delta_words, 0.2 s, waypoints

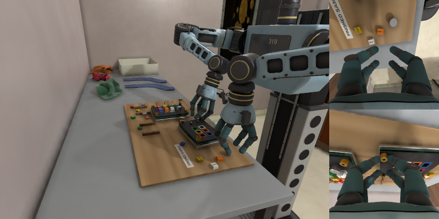R 142 342 737, -34 93 -14, 40 0 -92, 12, tips 18 -14 131, 19 14 132, -19 13 131, -19 -14 131. L 193 310 462, 0 100 0, 99 0 12, 23, tips 19 19 131, 19 -20 131, -19 -19 131, -19 19 131. Base. Camera 403, 0 39 92, 100 0 0

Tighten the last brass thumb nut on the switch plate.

R up 1 tipaway 0 open 1t500499500i500499500m500495500r500505500 L right 0 close 1t500500500i500500500m500500500r500500500 B500500500
